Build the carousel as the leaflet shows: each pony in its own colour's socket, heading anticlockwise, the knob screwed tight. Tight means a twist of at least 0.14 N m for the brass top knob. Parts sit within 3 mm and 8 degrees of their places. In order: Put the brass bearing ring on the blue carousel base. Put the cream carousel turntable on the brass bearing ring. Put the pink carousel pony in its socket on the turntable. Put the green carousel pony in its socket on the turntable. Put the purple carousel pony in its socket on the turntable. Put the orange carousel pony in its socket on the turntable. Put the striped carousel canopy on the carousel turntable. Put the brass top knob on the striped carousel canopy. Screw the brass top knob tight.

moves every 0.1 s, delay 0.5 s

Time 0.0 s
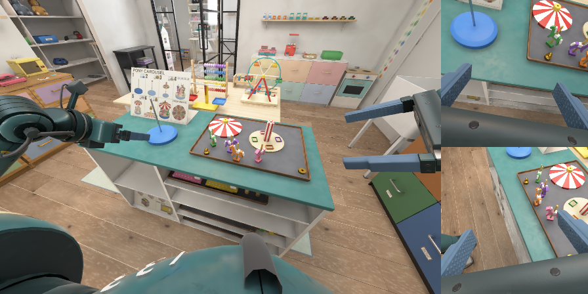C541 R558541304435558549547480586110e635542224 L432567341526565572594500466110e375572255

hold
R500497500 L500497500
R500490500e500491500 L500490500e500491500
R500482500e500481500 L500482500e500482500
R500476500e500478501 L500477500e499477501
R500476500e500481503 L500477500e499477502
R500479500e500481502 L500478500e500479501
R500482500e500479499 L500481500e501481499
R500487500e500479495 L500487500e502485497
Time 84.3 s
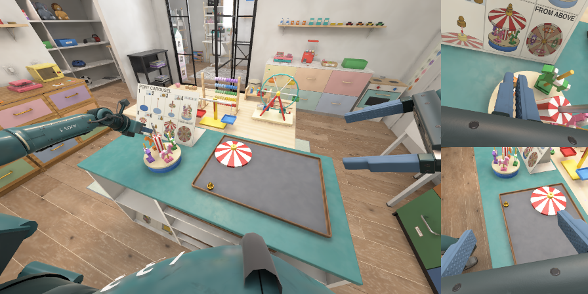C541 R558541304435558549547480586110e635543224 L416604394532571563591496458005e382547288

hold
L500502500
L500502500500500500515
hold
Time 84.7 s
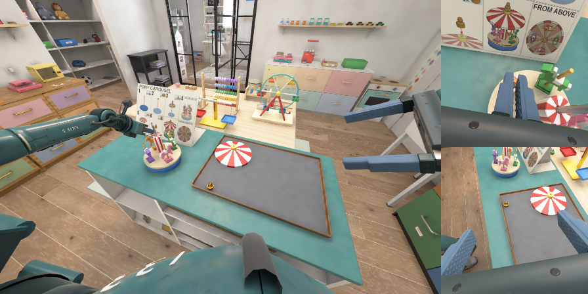C541 R558541304435558549547480586110e635543224 L417604394530571563590500457005e382547288

hold
hold
hold
hold
L498494495
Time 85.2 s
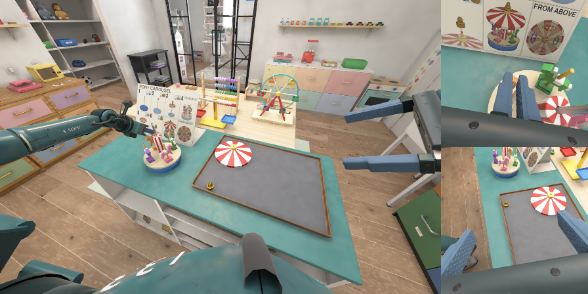C541 R558541304435558549547480586110e635543224 L417605394530572563591500458012e382547289

L496487490
L496476490
L500468494
L508462499499501500500
L519461503
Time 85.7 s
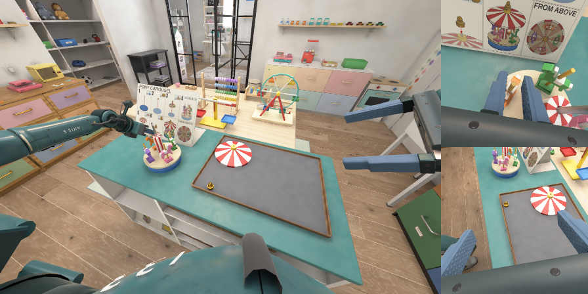C541 R558541304435558549547480586110e635543224 L417605393530572563591500457021e382547288

L531470507499502500500e509490515
L541482510499503500500e514492521
L548496512e519497526
L551506512499502501539e523500527
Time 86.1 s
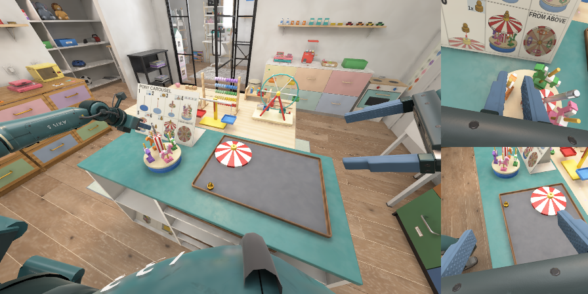C541 R558541304435558549547480586110e635543224 L417594390529572563591500458021e379544284

L552512511499503501500e525500527
L552515508499503501500
L552516503499503500500
L552516499499502500500
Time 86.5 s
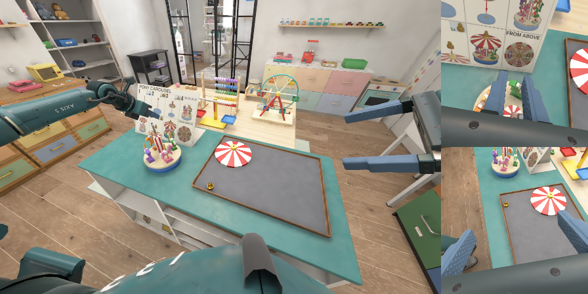C541 R558542304435558549547480586110e635542224 L431583394532572561589500455021e383541290

L552516495499502501500
L552516490499503501500
L550515485500503501500
L549515481500503500500e520503511
